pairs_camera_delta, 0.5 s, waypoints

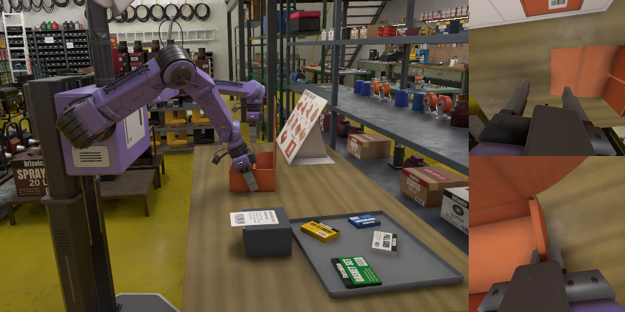R 67 104 1290, 40 89 23, -8 28 -96, 13. L 92 -79 1665, 3 96 28, -26 28 -92, 66. Base. Camera 486, -3 -96 -28

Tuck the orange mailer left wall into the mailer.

R: position x=+1 y=+3 z=+2 rotation rx=+0.0 ry=+0.2 rz=-0.4 grip=-9 | L: position x=+6 y=+62 z=+58 rotation rx=-0.4 ry=-9.9 rz=-3.2 | base forward=+0 left=+0 turn_left=+0.0
